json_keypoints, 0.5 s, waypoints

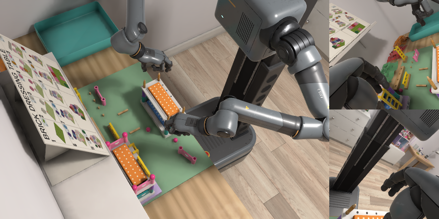R 415 -80 280, -9 5 -99, -90 43 10, 72, tips 17 2 124, 28 91 125, 6 91 125, -13 40 67. L 478 205 285, 16 -17 -97, -67 71 -23, 39, tips 17 -18 124, 26 -71 125, 6 -74 125, -13 -41 67. Base. Camera 859 647 1415, -29 -41 -86, -87 49 6
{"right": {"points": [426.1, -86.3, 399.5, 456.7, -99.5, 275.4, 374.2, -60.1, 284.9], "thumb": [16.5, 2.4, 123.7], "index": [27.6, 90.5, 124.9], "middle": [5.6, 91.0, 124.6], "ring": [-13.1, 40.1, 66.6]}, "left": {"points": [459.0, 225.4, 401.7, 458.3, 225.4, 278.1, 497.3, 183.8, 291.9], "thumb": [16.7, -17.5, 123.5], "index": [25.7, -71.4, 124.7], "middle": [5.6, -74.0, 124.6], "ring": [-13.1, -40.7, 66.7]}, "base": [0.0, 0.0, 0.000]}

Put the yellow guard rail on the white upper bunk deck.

{"right": {"points": [432.4, -153.7, 399.9, 451.2, -171.8, 274.0, 387.7, -106.7, 288.9], "thumb": [16.4, 2.5, 123.7], "index": [27.6, 90.7, 124.9], "middle": [5.6, 91.2, 124.7], "ring": [-13.2, 40.1, 66.1]}, "left": {"points": [532.9, 124.7, 363.9, 530.8, 126.5, 242.0, 567.6, 106.2, 248.5], "thumb": [16.8, -24.8, 123.6], "index": [25.5, -67.5, 124.8], "middle": [5.6, -68.6, 124.6], "ring": [-13.1, -39.7, 66.7]}}
